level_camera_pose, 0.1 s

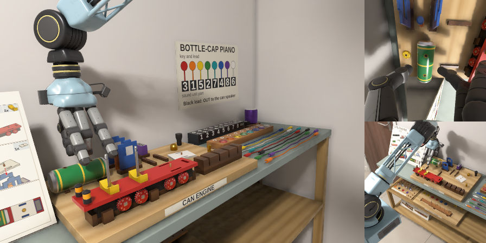R -266 168 575, 0 100 -1, 69 -1 -73, 61, tips 0 -43 176, 30 124 158, 0 41 178, -30 124 157. Camera 280, -1 19 98, 100 6 0
R433542394500600499569499427061t500500500i500500500m500500500r500500500

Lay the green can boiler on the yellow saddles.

R433542394499600500569501427062i500501499m500501500
